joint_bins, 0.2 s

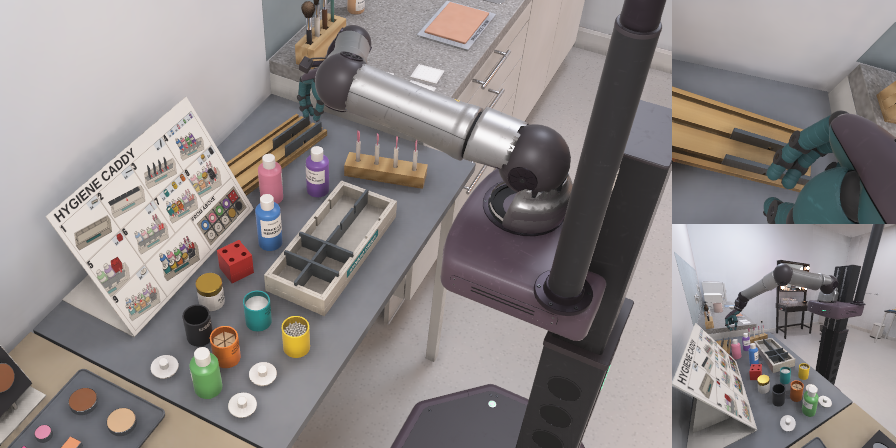R joints -1 84 -63 70 106 54 -52, 647 -277 140, -5 21 -98, 90 -41 -13, 13, tips 15 33 124, 24 61 125, 6 62 125, -10 40 66, -22 39 59. Torso joints 816. Base. Camera -170 1067 1357, 35 -61 -71, -87 -49 0

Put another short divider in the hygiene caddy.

145 140 131 99 134 121 106 35 128 128 128 128 128 128 128 128 128 128 128 128 128 128 128 128 128 128 128
